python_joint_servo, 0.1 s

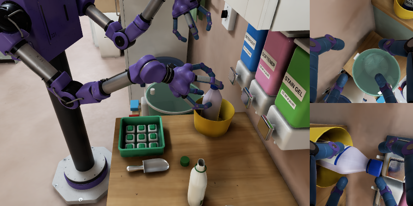R joints 34 -3 88 43 -74 39, 846 -132 1089, 81 39 -44, 58 -47 66, 100, tips 0 -60 179, 60 0 179, 0 59 179, -60 0 179. L joints 52 -11 93 107 156 -143, 735 170 1197, 50 -7 -87, 15 -98 16, 100, tips 0 60 179, 59 0 179, 0 -59 179, -59 0 179. Camera 858 -929 1622, -23 75 -62, 96 28 -1
right.servo_j([0.585, -0.053, 1.539, 0.758, -1.283, 0.674])
right.gripper.move(0.100)
right.move_thumb(0.000, -0.060, 0.179)
right.move_index(0.060, 0.000, 0.179)
right.move_middle(0.000, 0.059, 0.179)
right.move_ring(-0.060, 0.000, 0.179)
left.servo_j([0.914, -0.185, 1.625, 1.862, 2.715, -2.500])
left.gripper.move(0.100)
left.move_thumb(0.000, 0.060, 0.179)
left.move_index(0.059, 0.000, 0.179)
left.move_middle(0.000, -0.059, 0.179)
left.move_ring(-0.059, 0.000, 0.179)

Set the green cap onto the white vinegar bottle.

right.servo_j([0.540, -0.022, 1.660, 0.809, -1.374, 0.737])
right.gripper.move(0.099)
right.move_thumb(0.000, -0.059, 0.179)
right.move_ring(-0.061, 0.000, 0.179)
left.servo_j([0.914, -0.186, 1.625, 1.860, 2.714, -2.500])
left.gripper.move(0.099)
left.move_index(0.060, 0.000, 0.179)
left.move_middle(0.000, -0.060, 0.179)
left.move_ring(-0.060, 0.000, 0.179)
